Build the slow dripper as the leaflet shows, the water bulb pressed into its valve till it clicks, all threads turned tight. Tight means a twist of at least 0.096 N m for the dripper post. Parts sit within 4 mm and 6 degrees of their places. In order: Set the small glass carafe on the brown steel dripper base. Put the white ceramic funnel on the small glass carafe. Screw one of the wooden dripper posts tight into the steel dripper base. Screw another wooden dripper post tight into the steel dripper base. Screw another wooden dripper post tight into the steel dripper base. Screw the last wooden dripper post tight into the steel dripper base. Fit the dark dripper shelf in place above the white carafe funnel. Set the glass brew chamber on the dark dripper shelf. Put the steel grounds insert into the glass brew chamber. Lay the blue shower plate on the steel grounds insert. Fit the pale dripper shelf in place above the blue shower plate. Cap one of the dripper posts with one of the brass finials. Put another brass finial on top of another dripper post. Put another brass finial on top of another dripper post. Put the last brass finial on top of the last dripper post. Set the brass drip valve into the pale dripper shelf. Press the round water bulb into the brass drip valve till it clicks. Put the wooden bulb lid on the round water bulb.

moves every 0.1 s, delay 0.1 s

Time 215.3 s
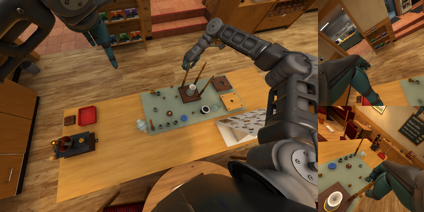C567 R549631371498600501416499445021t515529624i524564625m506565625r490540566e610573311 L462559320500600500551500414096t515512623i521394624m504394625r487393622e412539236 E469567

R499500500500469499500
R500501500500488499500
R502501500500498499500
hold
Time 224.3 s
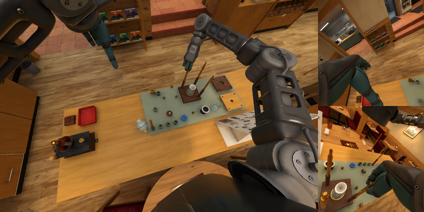C567 R548632371499600500452500412005t515536624i524556626m506556626r490540566e597574317 L462559320500600500551500414096t515512623i521394624m504394625r487393622e412539236 E469567

Rr500500497
Rr500500497
R500500500500514500500r500500497
R501500500500536500500e534497485
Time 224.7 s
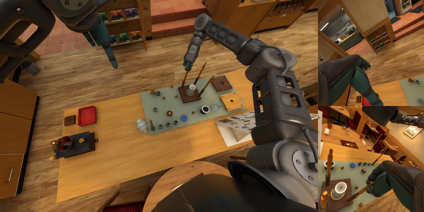C567 R548632371499600500450500413004t515537624i524556626m506555625r490540561e597574317 L462559320500600500551500414096t515512623i521394624m504394625r487393622e412539236 E469567

R501500500500551500500t501512496i498494498r500501497
R501500500500556500500
R501500499500556500500t501513495i498493497r500501498
R501500499500555500500t502515495i498492497m499493497r500501498
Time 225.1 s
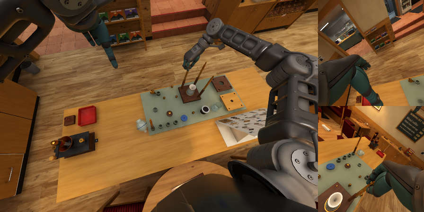C567 R549631371500600500405500468004t515537624i524556626m506556625r490541558e613573309 L462559320500600500550500414096t515512623i521394624m504394625r487393622e412539236 E469567

R501500500501550501500t502516495
R501500500501544501500r500501499
R501500500500540500500t502515495
R500500500500539500500
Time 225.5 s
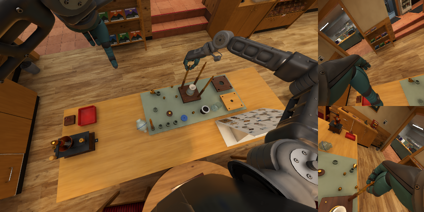C567 R549631371499600500407499537003t515538624i524557626m505555625r490542556e628571297 L462559320500600500550500414096t515512623i521394624m504394625r487393622e412539236 E469567

R500500500500538500500i498490496
R500500500500536500500
R500500500500537500500
R500500500501539500500
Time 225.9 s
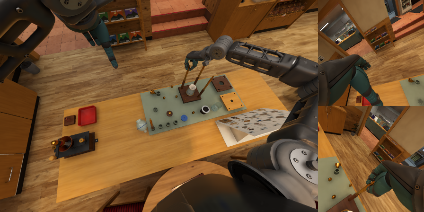C567 R549631370499600500439500579002t515538624i524556625m505555625r490543556e631570293 L462559320500600500551500414096t515512623i521394624m504394625r487393622e412539236 E469567

R500499500501540500500t502513495
R500499500500545500500t502514495e486500516
R500500501500551500500
R500499501501555500500t501512496m501495498e468502530
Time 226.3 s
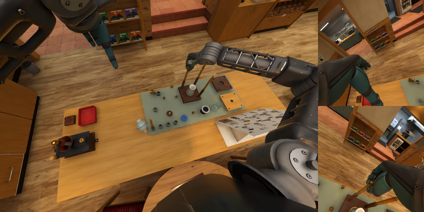C567 R549632370499600499496500600002t515538624i525557625m505554625r490543556e629571296 L462559320500600500551500414096t515512623i521394624m504394625r487393622e412539236 E469567

R500499500501557500500t501511496i498492497m501496498
R500499501500557499500t502512496i497491497
R499499501500556499500t502514495m500495498e456505528
R499499501500556500500t502515495
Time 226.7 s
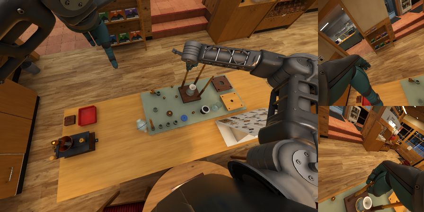C567 R548632370499600500570501571003t515538624i524557626m506554625r490543556e614572309 L462559320500600500551500414096t515512623i521394624m504394625r487393622e412539236 E469567

R500499501500556500500i497490496
R500499500499540500500e471505512
R500499500499518499500
R501499500500504500500
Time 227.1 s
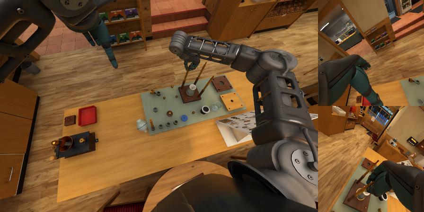C567 R548632370499600500599501513003t515538624i524557626m506554625r490543556e598575316 L462559320500600500551500414096t515512623i521394624m504394625r487393622e413539236 E469567

hold
Rt501513495i498491496
Rt500506498i499496499m500498499
Rt500499500i500501500m500501500
Rt500498500i500503500m500503500
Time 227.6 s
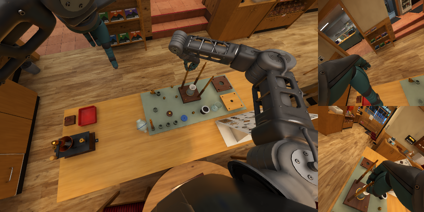C567 R548632370499600501599501512004t515537624i524558626m506554625r490543556e598575317 L462559320500600500551500414096t515512623i521394624m504394625r487393622e412539236 E469567

R500500500500499500500t500496500i500504500m500505500
R500500500500484500500t500493500i500507500m500511500r500499503
R501500500500462500500i500505500m500508500r500498506
R502500500500448500500t500497500i500502500r500497506
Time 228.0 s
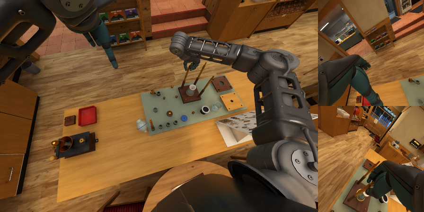C567 R548632370499600501596501528017t515531625i524564626m506562625r490542558e599575316 L461559320500600500551500414096t515512623i521394624m504394625r487393622e412539236 E469567

R501500500500445500500r500499506
R500500500500445500500r500500504
R501501499500444500500
R501501499500444501500r500500502
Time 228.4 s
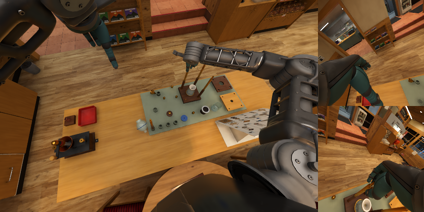C567 R549632370499600500546500589020t515529625i524564626m506565625r490540565e616573307 L462559320500600500551500414096t515512623i521394624m504394625r487393622e412539236 E469567

R501500500499444501500
R501499501500449501500
R501499502500455501500
R500501501499459501500
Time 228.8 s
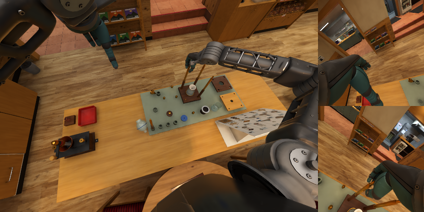C567 R549632370500600500471499596020t515529625i524564626m506565625r490540566e629570295 L462559320500600500551500414096t515512623i521394624m504394625r487393622e412539236 E469567

R500500501499462501500
R500500501500463501500
R500500501500464500500
R500500501500463500500
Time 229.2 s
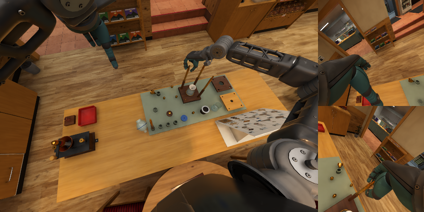C567 R549632370499600500425499566020t515529625i524564626m506565625r490540566e631570293 L462559320500600500551500414096t515512623i521394624m504394625r487393622e412539236 E469567

R500500501500462501500
R499499501500460501500e484501518
R499500501500455500500
R499499501500450500500
